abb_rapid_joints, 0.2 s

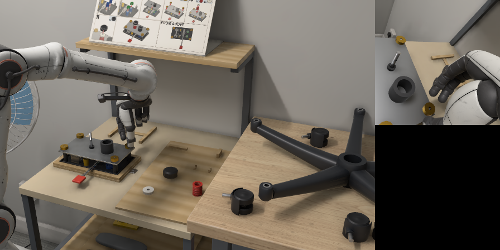R joints 18 10 103 23 65 -99, 612 -45 93, 0 1 -100, 73 69 1, 39, tips 22 37 176, 34 97 178, 9 96 178, -14 57 94, -30 56 85. Torso joints 342. Base. Camera -494 -785 785, 81 39 -44, 43 -90 1
MoveAbsJ [18.2,9.7,102.8,23.1,64.7,-99.3], vmax, fine, tool0;
g_MoveTo 38.6;
Set_thumb [21.7,36.5,176.5];
Set_index [33.9,96.5,177.6];
Set_middle [8.6,96.2,177.6];
Set_ring [-13.8,57.3,93.6];
Set_little [-30.0,55.8,84.8];
Set_torso [342.2];
Set_base [0.0,0.0,0.0];

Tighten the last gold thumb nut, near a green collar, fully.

MoveAbsJ [18.0,9.6,102.8,22.7,64.4,-98.8], vmax, fine, tool0;
g_MoveTo 38.3;
Set_thumb [22.4,36.3,176.5];
Set_index [33.7,97.3,177.6];
Set_middle [8.6,96.0,177.5];
Set_ring [-13.8,57.3,93.5];
Set_little [-29.7,55.8,85.0];
